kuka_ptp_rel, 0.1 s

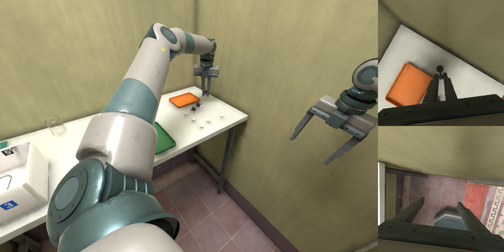R joints 94 -3 -77 64 -89 95 -112, 651 148 878, 0 14 -99, 0 -99 -14, 105. L joints -57 131 23 47 132 -70 20, 671 711 852, 12 8 -99, 63 -78 1, 16. Torso joints 511. Camera 103 75 1253, 46 65 -60, 82 -58 0

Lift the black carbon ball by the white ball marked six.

R: PTP_REL {A1 -0.88, A2 -0.42, A3 1.33, A4 1.20, A5 -0.05, A6 -2.88, A7 1.33}
R: GRIP(96.0)
L: PTP_REL {A1 3.45, A2 -1.71, A3 -0.02, A4 4.31, A5 -0.50, A6 -1.22, A7 -1.03}
L: GRIP(0.0)
